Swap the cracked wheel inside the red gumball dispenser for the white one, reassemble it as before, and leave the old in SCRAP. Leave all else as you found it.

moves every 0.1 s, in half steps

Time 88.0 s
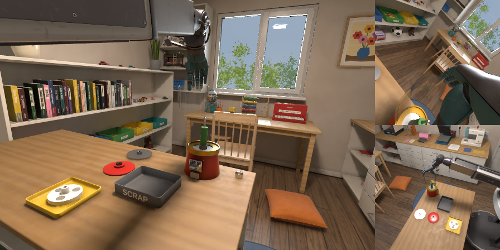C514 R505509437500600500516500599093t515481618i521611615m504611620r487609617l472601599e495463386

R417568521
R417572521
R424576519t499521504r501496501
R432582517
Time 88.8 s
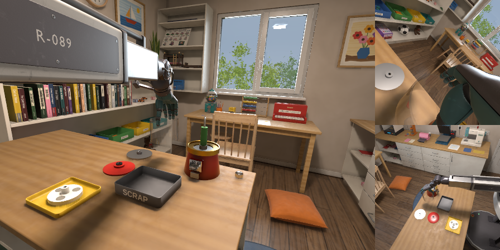C514 R476547444501600500516500599093t515482618i521611615m504612620r488609617l472601599e471493391

R480604504
R490606502
R498594500
R502572502
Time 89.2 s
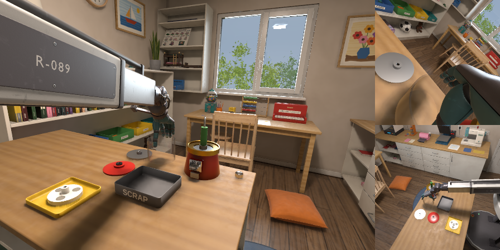C514 R473568445500600500516500599093t515482618i521611615m504612620r488609617l472601599e468511392

R502550500
R502532500
R502518500
hold
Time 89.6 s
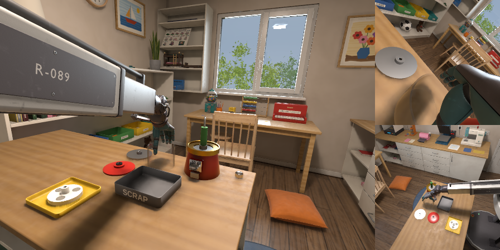C514 R474574444500600501516499599093t515482618i521612615m504612620r488609617l472601599e468518392

Rt497520504i499485505m500494501
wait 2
Rt497510503i500492503m500497501r501498501
Rt501500500i500499500m500500501r500499500
Rt501499500i500501500m500501500r500500499
Rt501499499r500501499l500501499
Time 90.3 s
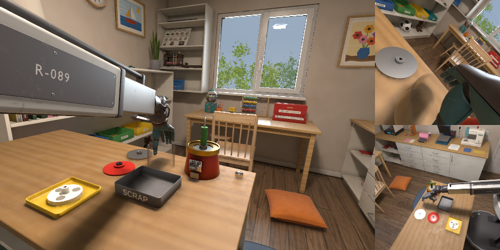C514 R474574444500600501516499599093t516480618i521614614m504614620r488610616l472601599e468518392

Rt497500500i500500499m500501499l500502499
Rt498500499i500500499m500501499r500502499
R500498502t500496498i500504496m500505496r500505497l500505497
R502494502t499492496i500508493m500507494r500509494l501507495
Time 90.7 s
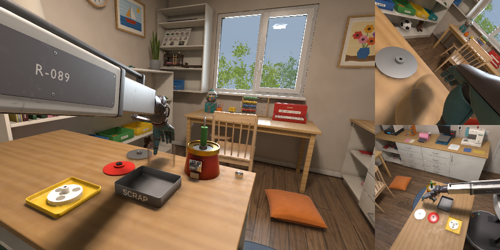C514 R473574445500600500516500599093t514477616i522616612m504617617r487614614l472605596e468518393

R502480500t500491491i500509492m500509492r500509494l499514488
R502462500t501495494i500506495r500509493
R502434500t502496496i500502498
R506412499l499504496
